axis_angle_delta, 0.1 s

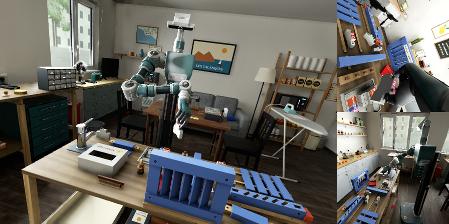R 469 47 227, 12 -31 -94, 94 34 0, 26, tips 16 18 124, 15 72 125, 6 45 63, -10 43 56, -22 41 51. Base. Camera 1298 -55 546, -96 4 -29, -1 99 14

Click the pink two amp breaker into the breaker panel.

position: 0.1 -3.3 -0.2; rotation: -0.04 0.00 -1.00 10.0; gripper: 1.1; thumb: 0.1 1.8 -0.3; index: 0.3 -1.7 -0.3; middle: 0.0 0.0 0.0; ring: 0.0 0.0 0.0; little: 0.0 0.0 0.0
base: 0.0 0.0 0.0
